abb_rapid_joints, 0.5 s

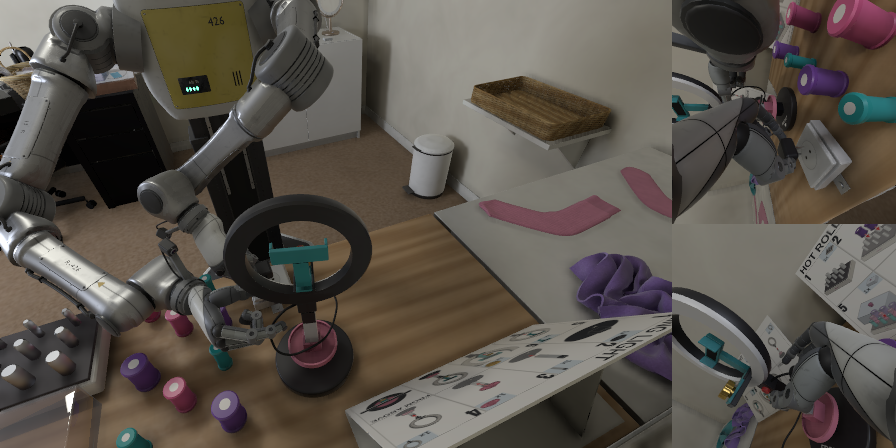R joints 43 39 -56 77 -124 -12 -87, 716 -13 959, 20 98 0, 98 -20 0, 30, tips 13 19 134, 16 83 135, 7 47 80, -11 43 71. L joints 93 5 -113 101 63 -101 108, 531 -27 865, -1 67 -74, -100 -1 1, 17, tips 16 -31 132, 17 -80 134, 7 -49 68, -11 -47 60. Torso joints 747. Base. Camera 1039 -23 1405, -70 26 -66, 37 93 -3
T_ROB_R: MoveAbsJ [42.9,39.0,-56.2,77.0,-124.2,-11.6,-87.2], vmax, fine, tool0;
T_ROB_R: g_MoveTo 30.2;
T_ROB_R: Set_thumb [13.4,18.6,133.6];
T_ROB_R: Set_index [16.2,83.1,135.3];
T_ROB_R: Set_middle [6.6,46.9,79.8];
T_ROB_R: Set_ring [-10.7,43.5,71.4];
T_ROB_L: MoveAbsJ [93.2,4.8,-113.5,101.0,63.2,-101.2,108.1], vmax, fine, tool0;
T_ROB_L: g_MoveTo 17.1;
T_ROB_L: Set_thumb [15.5,-31.0,132.4];
T_ROB_L: Set_index [16.9,-80.0,134.2];
T_ROB_L: Set_middle [7.0,-48.6,67.7];
T_ROB_L: Set_ring [-10.8,-46.6,60.3];
Set_torso [747.3];
Set_base [0.0,0.0,0.0];

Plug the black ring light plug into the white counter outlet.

T_ROB_R: MoveAbsJ [42.9,39.0,-56.3,77.0,-124.2,-11.7,-87.1], vmax, fine, tool0;
T_ROB_R: g_MoveTo 30.4;
T_ROB_R: Set_thumb [12.8,18.3,133.5];
T_ROB_R: Set_index [16.0,83.3,135.2];
T_ROB_R: Set_middle [6.6,47.0,79.6];
T_ROB_R: Set_ring [-10.7,43.2,70.7];
T_ROB_L: MoveAbsJ [93.1,5.0,-113.6,101.4,63.1,-101.2,108.4], vmax, fine, tool0;
T_ROB_L: g_MoveTo 1.9;
T_ROB_L: Set_thumb [15.5,-71.0,112.3];
T_ROB_L: Set_index [26.4,-21.3,102.4];
T_ROB_L: Set_middle [7.0,-48.3,67.9];
T_ROB_L: Set_ring [-10.7,-46.0,60.4];
Set_base [-0.1,0.0,0.0];
